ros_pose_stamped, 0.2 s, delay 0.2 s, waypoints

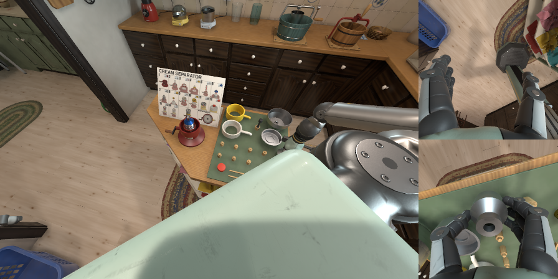R 222 -560 54, 0 0 -100, -60 80 0, 62, tips 0 -39 145, 23 34 147, 0 41 147, -23 35 147. L 348 437 365, 0 0 -100, 0 -100 0, 126, tips 0 76 145, 23 -74 147, 0 -74 147, -23 -74 147. Base. Head -29 57. Camera 113 -34 739, 47 -26 -84, -48 -88 0
right_pose: {position: {x: 0.2216, y: -0.5603, z: 0.0537}, orientation: {x: 0.316, y: -0.949, z: 0.000, w: 0.001}}
right_gripper: {position: 0.0624}
right_thumb: {thumb_x: 0.0000, thumb_y: -0.0394, thumb_z: 0.1447}
right_index: {index_x: 0.0230, index_y: 0.0338, index_z: 0.1466}
right_middle: {middle_x: 0.0000, middle_y: 0.0407, middle_z: 0.1467}
right_ring: {ring_x: -0.0230, ring_y: 0.0349, ring_z: 0.1465}
left_pose: {position: {x: 0.3482, y: 0.4370, z: 0.3649}, orientation: {x: 1.000, y: 0.000, z: -0.001, w: 0.000}}
left_gripper: {position: 0.1261}
left_thumb: {thumb_x: 0.0000, thumb_y: 0.0757, thumb_z: 0.1449}
left_index: {index_x: 0.0230, index_y: -0.0741, index_z: 0.1465}
left_middle: {middle_x: 0.0000, middle_y: -0.0741, middle_z: 0.1465}
left_ring: {ring_x: -0.0230, ring_y: -0.0741, ring_z: 0.1465}
base: {forward: 0.0000, left: 0.0000, turn_left: 0.000}
head: {pan: -0.500, tilt: 1.001}

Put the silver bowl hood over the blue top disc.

right_pose: {position: {x: 0.2362, y: -0.5463, z: 0.1081}, orientation: {x: 0.311, y: -0.950, z: -0.001, w: 0.000}}
right_gripper: {position: 0.0476}
right_thumb: {thumb_x: 0.0000, thumb_y: -0.0274, thumb_z: 0.1427}
right_index: {index_x: 0.0230, index_y: 0.0294, index_z: 0.1462}
right_middle: {middle_x: 0.0000, middle_y: 0.0278, middle_z: 0.1452}
right_ring: {ring_x: -0.0230, ring_y: 0.0280, ring_z: 0.1452}
left_pose: {position: {x: 0.3483, y: 0.4371, z: 0.3649}, orientation: {x: 1.000, y: 0.000, z: -0.001, w: 0.001}}
base: {forward: 0.0000, left: 0.0001, turn_left: 0.001}
head: {pan: -0.492, tilt: 1.001}
